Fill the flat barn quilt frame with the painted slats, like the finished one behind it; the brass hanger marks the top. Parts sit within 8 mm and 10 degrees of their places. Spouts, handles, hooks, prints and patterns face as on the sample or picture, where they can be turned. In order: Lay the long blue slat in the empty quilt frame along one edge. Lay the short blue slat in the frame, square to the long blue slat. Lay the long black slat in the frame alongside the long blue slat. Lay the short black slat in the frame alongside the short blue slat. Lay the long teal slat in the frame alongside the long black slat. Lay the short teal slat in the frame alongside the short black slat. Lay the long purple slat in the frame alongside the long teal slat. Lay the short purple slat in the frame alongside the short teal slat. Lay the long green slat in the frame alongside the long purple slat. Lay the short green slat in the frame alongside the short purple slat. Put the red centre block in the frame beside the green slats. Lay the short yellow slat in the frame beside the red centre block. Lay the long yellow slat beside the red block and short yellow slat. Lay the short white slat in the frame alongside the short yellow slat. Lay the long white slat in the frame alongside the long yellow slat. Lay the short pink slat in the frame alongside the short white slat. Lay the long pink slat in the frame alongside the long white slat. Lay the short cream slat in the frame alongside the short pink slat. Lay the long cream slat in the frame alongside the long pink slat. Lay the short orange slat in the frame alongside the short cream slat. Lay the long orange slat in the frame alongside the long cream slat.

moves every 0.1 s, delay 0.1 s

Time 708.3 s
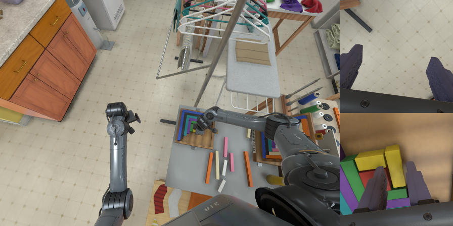C569 R549739307500600500483500401031e608626285 L442688304500600500409500458094e453647215

R500493500
R501489499
R502487496500498500500
R504489489500496500500
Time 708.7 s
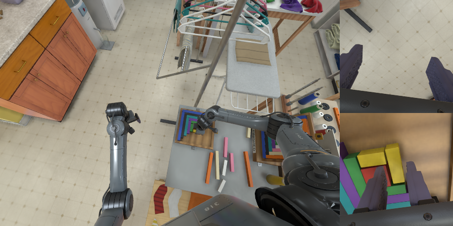C569 R550735307500600500483500401031e609625285 L442688304500600500409500458094e453647215

R506493482500494500500
R510497472500490500500
R514499464500486500500
R518500453500482500500
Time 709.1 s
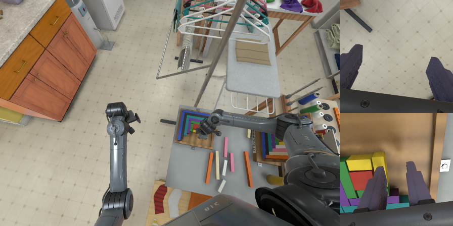C569 R553732297500600500496500400031e615622283 L442688304500600500409500458094e453647215

R520500447500480500500
R522500443500479500500e521486489
R523500441500478500500
R523500440500478500500
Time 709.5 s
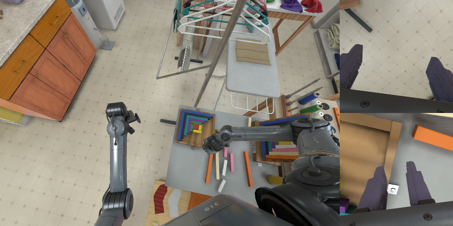C569 R563732274500600500527500404031e624617278 L442689304500600500409500458094e453647215

R522501439500478500500
R522500440500477500500
R523500441500477500500
R522500444500479500500
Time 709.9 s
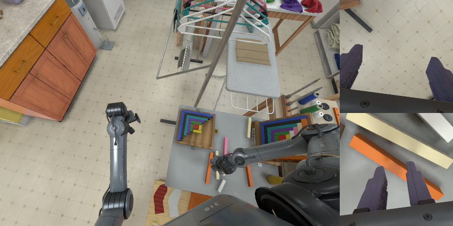C569 R573733247500600500558500418031e631613272 L442689304500600500409500458094e453647215

R520500448500480500500
R516500455500483501500
R514501463500486501500e498508492
R510501474500490500500
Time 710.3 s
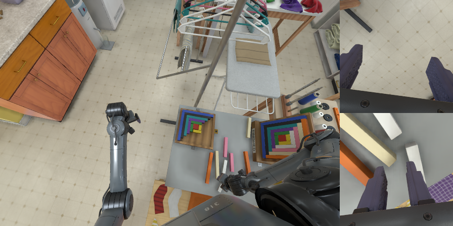C569 R582733225500600499578500437031e634615266 L442689304500600500409500458094e453647215

R506501484500493500500
R503502490500496500500
R502502495
hold
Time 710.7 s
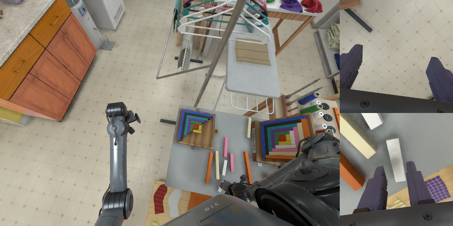C569 R585733219500600500584500445031e633617264 L442689304500600500409500458094e453647215

hold
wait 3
R499500500
hold
hold
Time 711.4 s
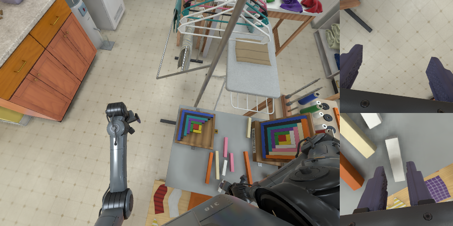C569 R584733219500600500583500445031e633618263 L442689304500600500409500458094e453647215

hold
R500506500
R500513500
R500516500
R500517500
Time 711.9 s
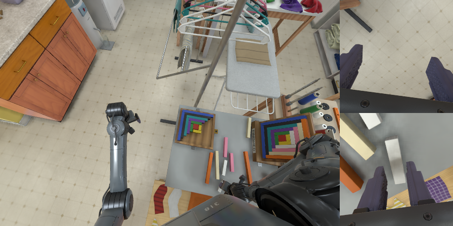C569 R584736219500600500583500445031e632619263 L442689304500600500409500458094e453647215

R500513501
R500507501500500500470
R501503500
hold
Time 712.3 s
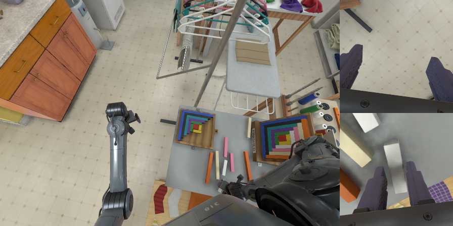C569 R584742219500600500583500445031e630622262 L442689304500600500409500458094e453647215

R499500500
hold
hold
R500500500
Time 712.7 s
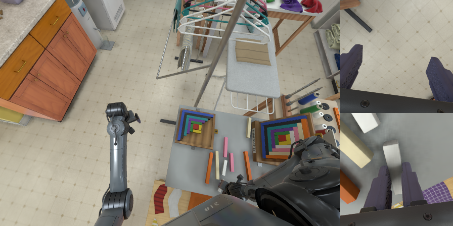C569 R584742219500600500583500445019e629622262 L442689304500600500409500458094e453647215

hold
R500499500
R500493500
R500486500
R501479500
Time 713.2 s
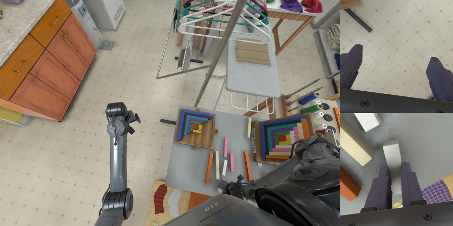C569 R584740219500600500583500445019e630622262 L442689304500600500409500458094e453647215

R500476502500499500500
R499480506
R497486512501499500500
R495493522501497500500
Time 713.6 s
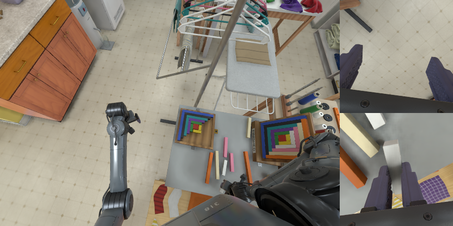C569 R584731220500600500584500446019e633616264 L442689304500600500409500458094e453647215

R492498532500496500500
R490500544499495500500
R488501553499493500500
R487500560500492500500e494489523
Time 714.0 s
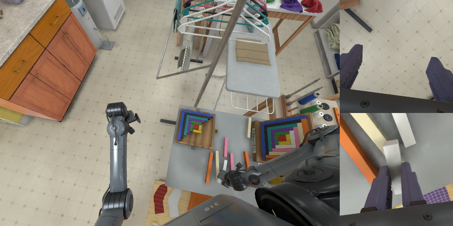C569 R580730236500600500588500452019e634611269 L442689304500600500409500458094e453647215

R485500564500492500500
R485500566500492500500
R486500565500492500500
R486500565500492499500
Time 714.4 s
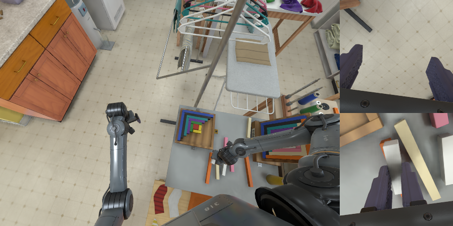C569 R573730265499600500593501463019e631608278 L442689304500600500409500458094e453647215

R485500565500492499500
R485500562499492500500
R486500559500492500500
R488501552500493500500
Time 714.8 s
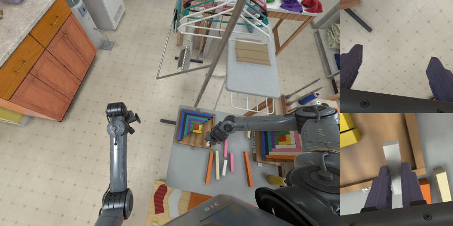C569 R566730293500600500597500475019e624609286 L442689304500600500409500458094e453647215

R490502543500495500500e481503516
R493503532500496500500
R495504522501497500500
R497504511
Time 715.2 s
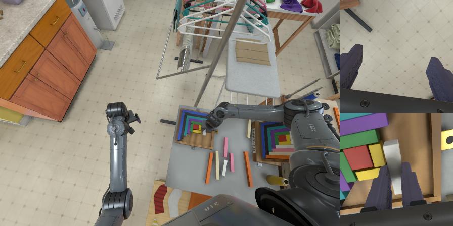C569 R562731310500600499598500482019e616610293 L442689304500600500409500458094e453647215

R499503504
R500501501
hold
R500500500
hold
R500502500
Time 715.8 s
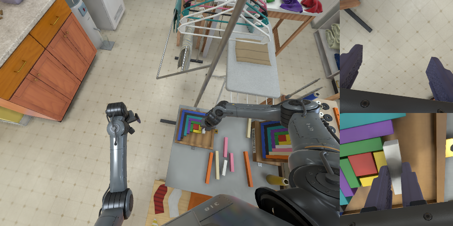C569 R561732312500600500598500483019e614611293 L442689304500600500409500458094e453647215

R501509500
R501517500
R500516500
R499511501
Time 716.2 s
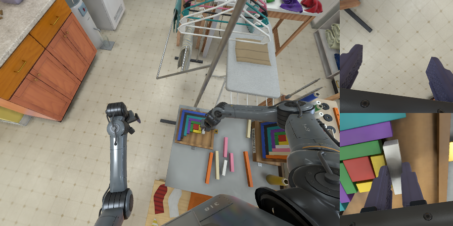C569 R562737312500600500598500483019e612613293 L442689304500600500409500458094e453647215

R498506504
R496503505499500500512
hold
hold
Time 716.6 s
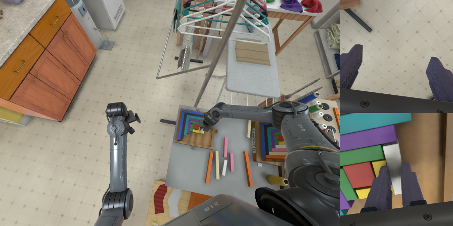C569 R560739314500600499598500483019e610616293 L442689304500600500409500458094e453647215

R500500500
hold
hold
hold
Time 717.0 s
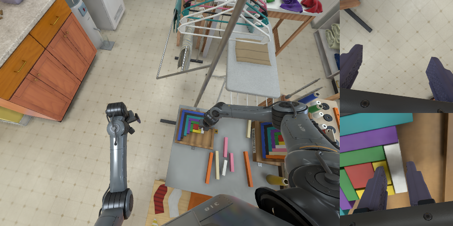C569 R560739314500600499598500483031e609616293 L442689304500600500409500458094e453647215

hold
R500496500
R500492500
R502489497
R504488492
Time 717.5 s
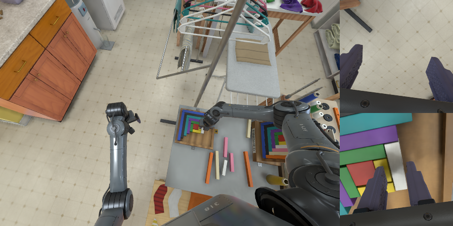C569 R560737314500600499598500483031e610615294 L442689304500600500409500458094e453647215

R508490481
R514493470500502500500
R520497456500503500500
R525499447500503500500
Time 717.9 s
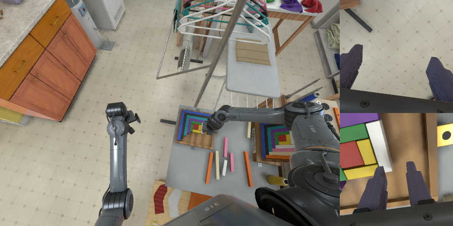C569 R565733304500600500598500481031e617611291 L442689304500600500409500458094e453647215

R528500440500503500500
R528500438500503500500
R528500437500503500500
R528500438500503500500e518489483
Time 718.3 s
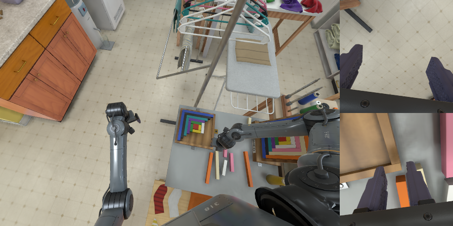C569 R578733277500600500597500476031e629607282 L442689304500600500409500458094e453647215

R527500441500503500500e514492485
R525501447500503500500
R520501458
R514501470500501500500
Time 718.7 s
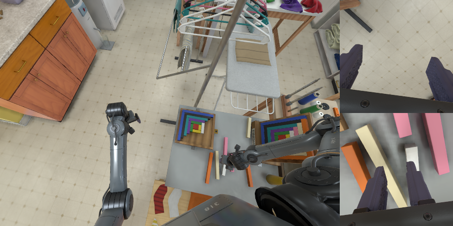C569 R590733253501600499596499472031e636603275 L442689304500600500409500458094e453647215

R507502483
R503502492500501501500
hold
R501500499500500500500
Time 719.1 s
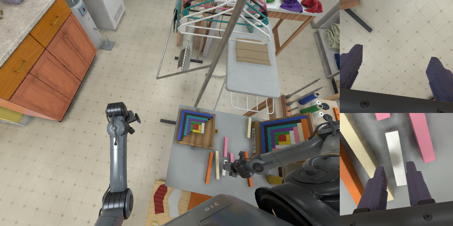C569 R593733246500600500596500471031e637604272 L442689304500600500409500458094e453647215

R500500500
hold
R499501501
R499506501
R500512500
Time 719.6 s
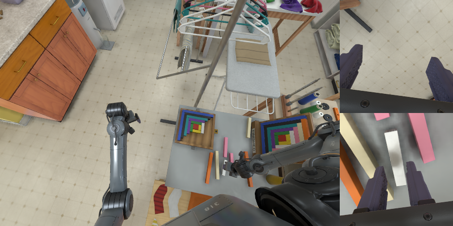C569 R593734246500600500596500471031e637604272 L442689304500600500409500458094e453647215

R500516499
R500517500
R500513500
R500508500500500500470
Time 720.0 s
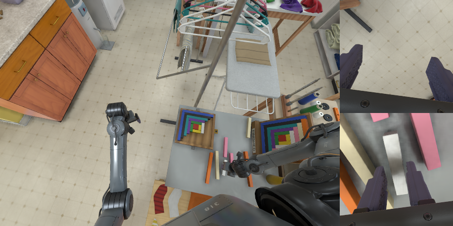C569 R593741246500600500596500471031e635609272 L442689304500600500409500458094e453647215

hold
R500501500
hold
hold
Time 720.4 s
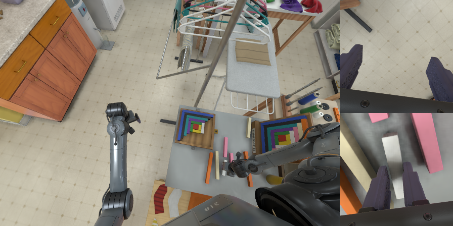C569 R593742246500600500596500471019e634610271 L442689304500600500409500458094e453647215

hold
R500499500
R500493500
R500485501
R500479502
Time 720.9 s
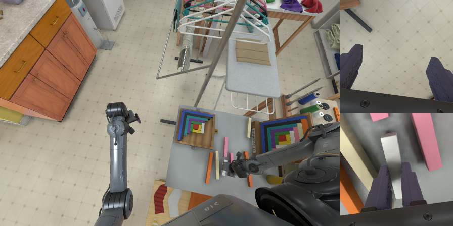C569 R593740246500600500596500471019e634609271 L442689304500600500409500458094e453647215

R498476503500502500500
R493480509500507500500
R487486517500513500500
R477493529500521500500
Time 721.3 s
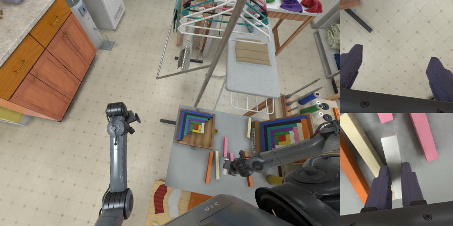C569 R591731249500600500593500464019e638602273 L442689304500600500409500458094e453647215

R470498539500529500500
R463501548500536500500e483514516
R460501552500539500500
R458500555500540500500
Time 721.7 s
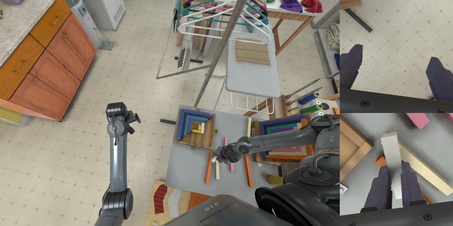C569 R576730267499600500567501426019e634605277 L442689304500600500409500458094e453647215

R459500553499541499500
R460501552499540499500
R463501548500537500500
R470503539500530500500
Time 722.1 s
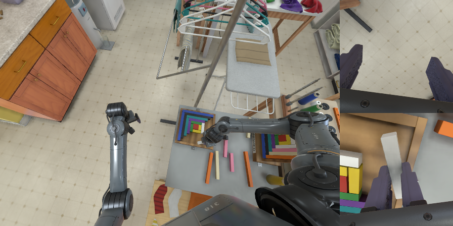C569 R558730290500600500513500401019e622615283 L442689304500600500409500458094e453647215

R478504528500522500500
R487504516500513500500
R495503508501506500500
hold
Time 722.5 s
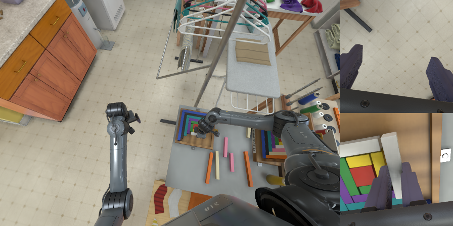C569 R549732301500600499484499401019e612622286 L442689304500600500409500458094e453647215

R500500500
hold
R500500500
R500502500
R500509500
R500517499
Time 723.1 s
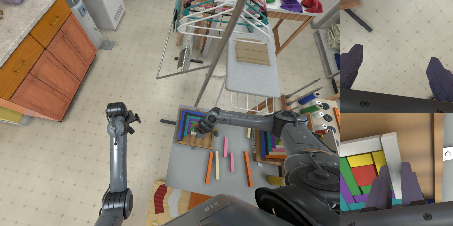C569 R549732301500600500483500401019e612622286 L442689304500600500409500458094e453647215

R500516499
R499511501
R498506505
R497503506499500500512
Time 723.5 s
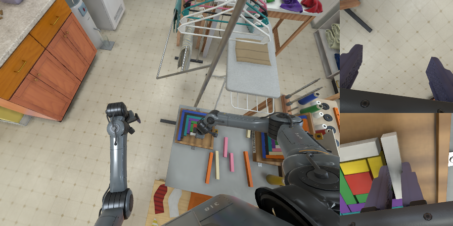C569 R549738301500600500483500401019e609625285 L442689304500600500409500458094e453647215

R497501504
hold
hold
hold
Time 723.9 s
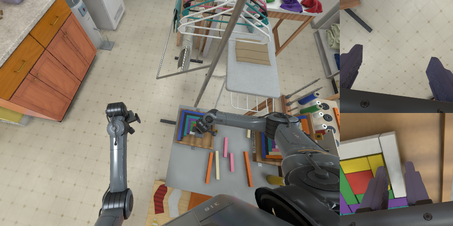C569 R548739303500600499483499401030e608625285 L442689304500600500409500458094e453647215

hold
R500496501
R501492500501501500500
R503489498501502500500
R507488493500505500500e510492501
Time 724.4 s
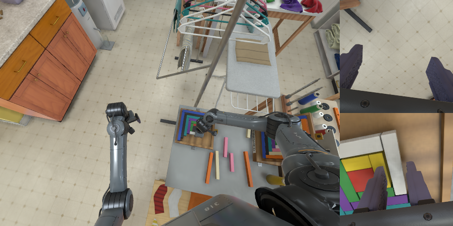C569 R548737303500600500483500402031e609625286 L442689304500600500409500458094e453647215

R516490487499512500500
R525493479499519500500
R537497468500527500500
R545499461500533500500
